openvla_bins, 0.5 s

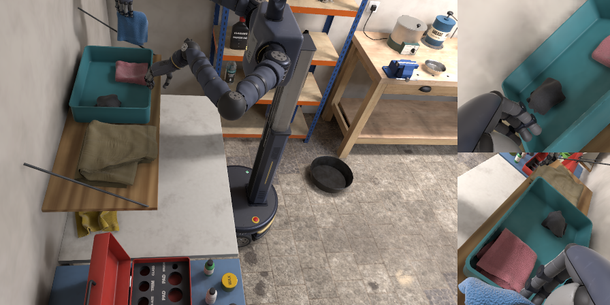R -456 -638 1670, -15 53 83, 9 85 -53, 5, tips 15 32 125, 23 52 126, 4 52 126, -13 49 122, -28 49 110. L -284 -277 1476, -22 66 72, 97 19 13, 32, tips 15 -23 124, 21 -70 125, 4 -70 125, -12 -71 122, -28 -73 109. Base. Camera 2204, 13 -67 -73

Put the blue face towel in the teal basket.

123 157 157 143 128 131 0 128 128 128 128 128 128 128 128 128 128 128 128 128 128 128 128 128 128 128 128 128 85 128 128 128 128 128 128 128 128 128 128 128 128 128 128 128 128 128 128
